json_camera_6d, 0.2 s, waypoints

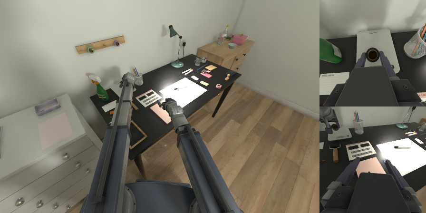R 32 -43 828, -21 -30 93, 97 -17 16, 80. L -317 -183 1029, -47 7 88, 76 -47 44, 41. Camera 708, 0 -68 -73
{"right": {"position": [0.032, -0.043, 0.828], "rotation": [-0.112, -0.937, -0.330, 0.972, -0.173, 0.162], "gripper": 0.080}, "left": {"position": [-0.317, -0.183, 1.029], "rotation": [-0.442, -0.880, -0.172, 0.762, -0.470, 0.445], "gripper": 0.041}}

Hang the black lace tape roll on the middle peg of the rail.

{"right": {"position": [0.032, -0.043, 0.828], "rotation": [-0.112, -0.937, -0.331, 0.972, -0.173, 0.162], "gripper": 0.080}, "left": {"position": [-0.322, -0.208, 1.006], "rotation": [-0.350, -0.877, -0.328, 0.762, -0.470, 0.445], "gripper": 0.038}}
